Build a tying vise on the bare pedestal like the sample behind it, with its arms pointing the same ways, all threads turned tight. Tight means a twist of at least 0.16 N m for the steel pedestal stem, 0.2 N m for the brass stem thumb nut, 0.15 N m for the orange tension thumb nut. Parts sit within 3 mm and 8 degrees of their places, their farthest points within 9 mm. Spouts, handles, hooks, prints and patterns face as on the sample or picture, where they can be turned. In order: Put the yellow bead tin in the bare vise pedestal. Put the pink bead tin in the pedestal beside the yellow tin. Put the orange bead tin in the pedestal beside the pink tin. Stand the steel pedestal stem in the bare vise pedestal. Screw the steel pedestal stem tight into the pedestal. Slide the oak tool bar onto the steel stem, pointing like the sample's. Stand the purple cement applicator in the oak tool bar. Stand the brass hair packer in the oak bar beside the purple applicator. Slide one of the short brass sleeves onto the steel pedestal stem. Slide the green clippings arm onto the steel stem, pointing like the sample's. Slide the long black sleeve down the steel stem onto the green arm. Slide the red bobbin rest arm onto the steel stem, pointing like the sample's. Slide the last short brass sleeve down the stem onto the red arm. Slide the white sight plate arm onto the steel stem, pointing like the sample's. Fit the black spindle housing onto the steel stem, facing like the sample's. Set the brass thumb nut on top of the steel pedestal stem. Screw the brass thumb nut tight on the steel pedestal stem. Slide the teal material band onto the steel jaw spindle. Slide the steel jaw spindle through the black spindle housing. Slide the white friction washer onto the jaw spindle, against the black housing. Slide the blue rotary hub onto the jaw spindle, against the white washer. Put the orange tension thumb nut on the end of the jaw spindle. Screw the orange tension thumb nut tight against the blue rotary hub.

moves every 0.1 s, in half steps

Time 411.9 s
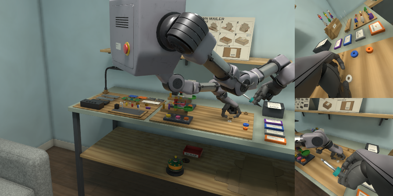C517 R636589559448585504524510596011t514532625i522560625m505557625r488543556l472540551e585550497 L624632607500600500401500487020t516478609i523429610m505456575r489460566l473463560e532569565

hold
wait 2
L500512498
L502524498
L500526500
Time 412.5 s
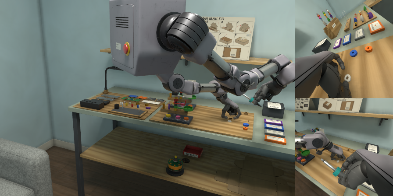C517 R636589559448585504524510596011t514532625i522560625m505557625r488543556l472540551e585550497 L624634606500600500401500487020t516478609i523429610m505456575r489460566l473463560e532569565

Rt504523492i499488496m500491495 L500522502
L500520500
L500518500
L500510500
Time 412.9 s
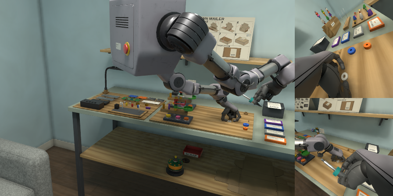C517 R636589559448586504524510596011t515532625i522560625m505557625r488543556l472540551e585550497 L624638606500600500401500487020t516478608i523430610m505456575r489460566l473463560e533567566

hold
Li500499500
hold
Lt500498500i500501500
Lt500495500i500504500
hold
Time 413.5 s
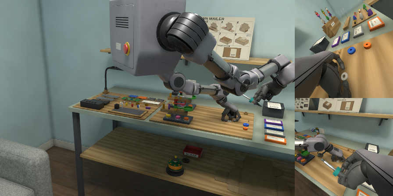C517 R636589559448585504524510596011t515532625i522560625m505557625r488543556l472540551e585550497 L624639606500600500401500487017t516476608i523431609m505456575r489460566l473463560e533567566

Li500504500
Li500504501
Li500504501
Lt500498500i500504500
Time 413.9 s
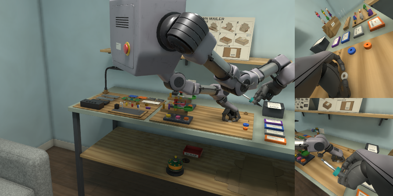C517 R636589559448586504524510596011t515532625i522560625m505557625r488543556l472540551e585550497 L624638606500600500401500487012t516473608i522435610m505456575r489460566l473463560e533567566

Lt500497500i500505500
Li500505500
Lt500497500i500505500
Lt500501500i500501500
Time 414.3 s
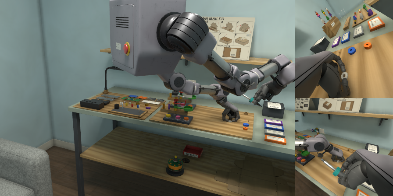C517 R636589559448586504524510596011t515532625i522560625m505557625r488543556l472540551e585550497 L624638606500600500401500487009t516471608i522439610m505456575r489460566l473463560e533567566

Lt500499499i500502499m500500498r500500499l500500498
Lt500498499m500500497r500500497
Lt500497499i500503499m500500497l500500497
L498504500t500497500m500500497r500500497
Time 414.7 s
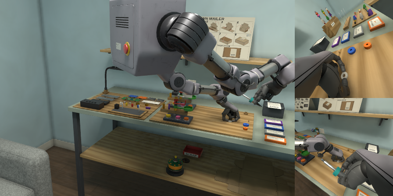C517 R636589559448586504524510596011t515532625i522560625m505557625r488543556l472540551e585550497 L624639606500600500401500487008t516471608i522439609m505456572r489460564l473462557e533567566

Lm500500497r500500497l500500498
Li500503499m500500497l500500498
L498502500m500500497r500499497l500500498
L498490500
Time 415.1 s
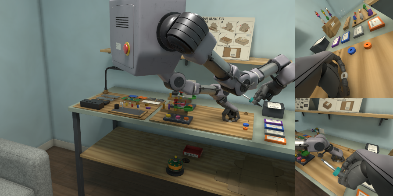C517 R636589559448586504524510596011t515532625i522560625m505557625r488543556l472540551e585550497 L624638606500600500401500487008t515471608i522439609m505456568r488459560l473462555e533567566

L498474500
L499456504492492503500t501496499i500503499m500500499l500499499
L501442506479480505500
Rt503523492i499488495m500492497 L502428512464466509500
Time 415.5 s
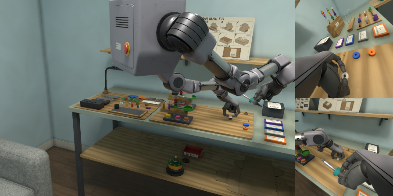C517 R636589559448585504524510596011t515532625i522560625m505557625r488543556l472540551e585550497 L624629607498599490403496478008t516471608i522440609m505456567r488459559l473462554e533568566

L500420516454456512500
L499418520450452511500
L497418518450450511500
L497414518448450513500
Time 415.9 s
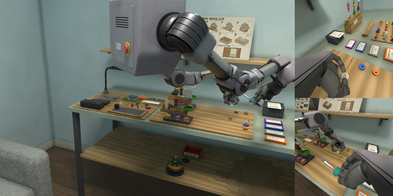C517 R636589559448585504524510596011t515532625i522560625m505557625r488543556l472540551e585550497 L624611609501589455417476450008t516470608i522440609m505456567r488459559l473462554e535564573

L497418518448452513500
L497420518450452513500
L495428518452454511500
L496442512456460510500
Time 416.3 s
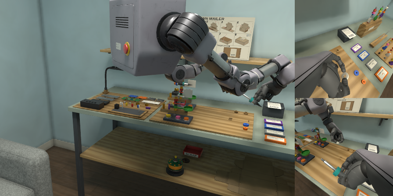C517 R636589559448585504524510596011t515532625i522560625m505557625r488543556l472540551e585550497 L623594612514569429439450439008t516470608i522440609m505456567r488459559l473462554e536560582

L497462510467468507500
L497480504481482505500
hold
L500500500498500500500
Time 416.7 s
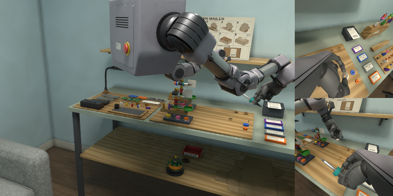C517 R636589559448585504524510596011t515532625i522560625m505557625r488543556l472540551e585550497 L623590612520561423448440439008t516470608i522440609m505456567r488459559l473462554e535559585

hold
hold
hold
B496503502
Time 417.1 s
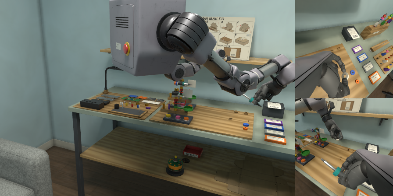C517 R636589559448586504524510596011t515532625i522560625m505557625r488543556l472540551e585550497 L623590612521560423447440439008t516470608i522440609m505456567r488459559l473462554e535559585

B489509504
B480515507
B471521509
L498500500 B463527512
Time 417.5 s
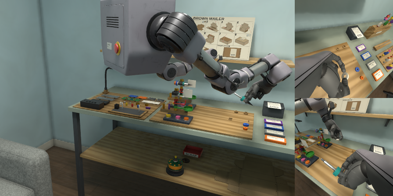C517 R624589564448586503522510597011t515532625i522560625m505557625r488543556l472540551e576550500 L610590617522560423449440438008t516470608i522440609m505456567r488459559l473462554e524559588

B457532514
B452535516
B447538517
B444540518
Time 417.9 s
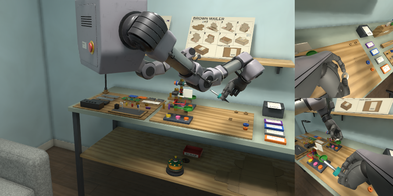C517 R595589573448585500518510598011t515532625i522560625m505557625r488543556l472540551e552550508 L578590626526560425452440436008t516470608i522440609m505456567r488459559l473462554e496559592

B444541518
B442542519
B443541518
B446538517
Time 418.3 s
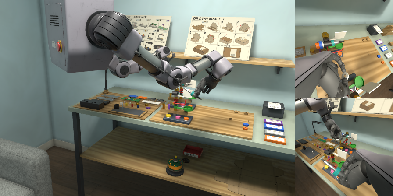C517 R561590583448585498512510599011t515532625i522560625m505557625r488543556l472540551e522550515 L542590634530560426455440433008t516470608i522440609m505456567r488459559l473462554e462559597

B451535516
B456532515
B462528513
B469523510
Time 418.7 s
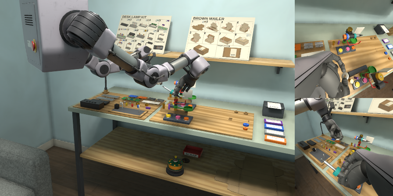C517 R536590589448585495508510599011t515532625i522560625m505557625r488543556l472540551e498550520 L515590640533560427458440432008t516470608i522440609m505456567r488459559l473462554e434559599

B477517508
B485511505
B493505502
hold
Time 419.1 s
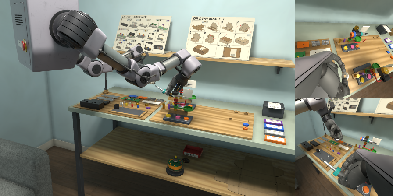C517 R528590591448585495507510599011t515532625i522560625m505557625r488543556l472540551e489550521 L506590641534560428459440431008t516470608i522440609m505456567r488459559l473462554e424559599

hold
hold
hold
R518500499516508486500 L506504489486486502500
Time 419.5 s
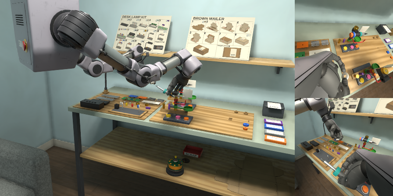C517 R529589591449586496507509599011t515532625i522560625m505557625r488543556l472540551e489550521 L507590641534560428459440431008t516470608i522440609m505456567r488459559l473462554e424559599

R541500498534516473500 L516506476469472502500
R560506492548522462500m500491496 L524512459457460502500
R572510494555524457500 L529516450453456501500
R581512498559526456500 L536518447451454503500
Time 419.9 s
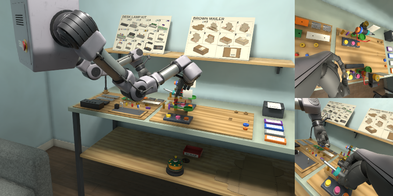C517 R543591591477591534520471593011t515532625i522560625m505557625r488543556l472540551e485563511 L513592632555537425479420444008t516470608i522440609m505456567r488459559l473462554e423562595

R583516500561526454500 L537520443449452503500
R580518505559526454500 L539518443451452503500
R574518509557526456500 L539518443451452503500
R559518511548524462500 L538516445451454503500
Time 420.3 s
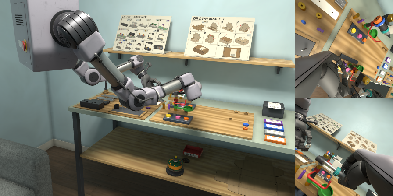C517 R560593594512572569519430569011t515532625i522560625m505557625r488543556l472540551e485570500 L522595621578514439496404472008t516470608i522440609m505456567r488459559l473462554e423568586

R543516512541520470500 L538514449451456501500
R518514517534518475500 L532512458457460502500
R498508516527514480500 L524508471469470502500
R490506511516508488500 L512504486484482502500
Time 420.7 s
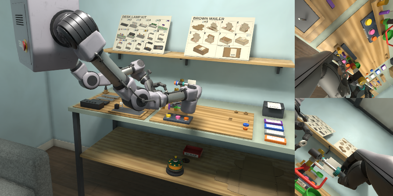C517 R564595598531551580512414550011t515532625i522559625m505557625r488543556l472540551e488569498 L528597613591501459501400498008t516470608i522440609m505456567r488459559l473462554e423571577

hold
hold
R500498500
hold
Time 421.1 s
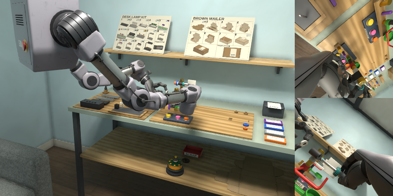C517 R563595598532550580512414549011t515532625i522559625m505557625r488543556l472540551e488569497 L529596613592501461501400499008t516470608i522440609m505456567r488459559l473462554e423571576

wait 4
R502498500
hold
hold
hold
R497498504
R495498505502498502500
R493498507
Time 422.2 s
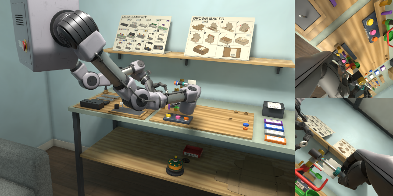C517 R563595598531550581512414549011t515532625i522559625m505557625r488543556l472540551e488569498 L529596613592501460501400499008t516470608i522440609m505456567r488459559l473462554e423571576

R493498503
R493500503
R493500503
R493500503
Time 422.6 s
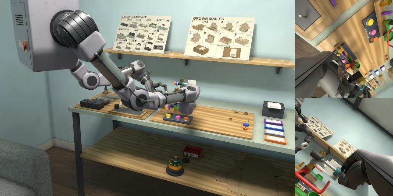C517 R562595599531550581512414549011t515532625i522559625m505557625r488543556l472540551e487569498 L529597613592501460501400499008t516470608i522440609m505456567r488459559l473462554e423571576

R493500503
hold
hold
hold
hold
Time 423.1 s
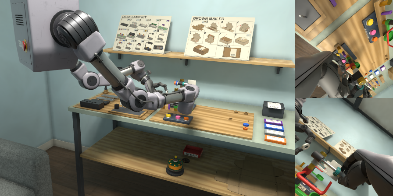C517 R561595599531550581512414549011t515532625i522559625m505557625r488543556l472540551e486570498 L529596613592501460501400499008t516470608i522440609m505456567r488459559l473462554e423571576

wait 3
R498500502
R494500501
R492500503500498502500
R492500503
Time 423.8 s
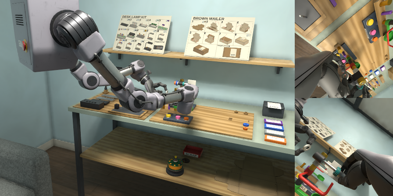C517 R560595600530550581512414549011t515532625i522559625m505557625r488543556l472540551e485570498 L529597613592501460501400499008t516470608i522440609m505456567r488459559l473462554e423571576

R495498503
R498498502
R498500502i500489496m500490495
hold
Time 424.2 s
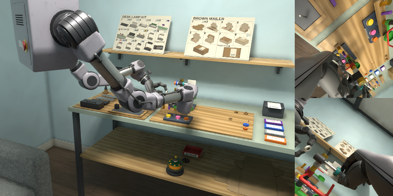C517 R559595600530550581512414549011t515532625i522559625m505557625r488543556l472540551e484571498 L529596613592501460501400499008t516470608i522440609m505456567r488459559l473462554e423571576

hold
R498500500
R498500498
hold
R500498500
